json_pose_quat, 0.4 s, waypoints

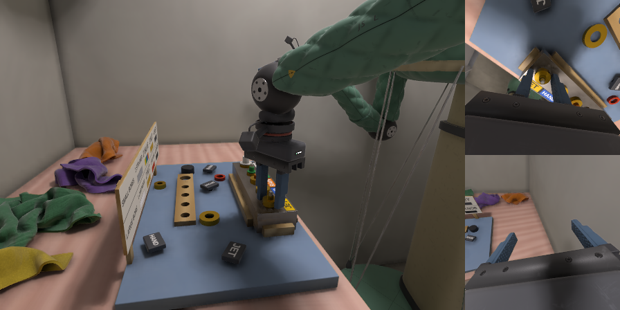R 595 -126 300, 93 -6 -37, 7 -94 34, 110. L 558 468 83, 0 0 -100, 73 -69 0, 36. Camera 577 941 322, 11 -94 -31, -99 -12 1
{"right": {"position": [0.595, -0.126, 0.300], "rotation": [0.122, 0.818, 0.125, 0.548], "gripper": 0.110}, "left": {"position": [0.558, 0.468, 0.083], "rotation": [0.000, 0.918, 0.397, -0.002], "gripper": 0.036}}

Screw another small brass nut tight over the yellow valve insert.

{"left": {"rotation": [0.000, 0.667, 0.745, -0.002]}}
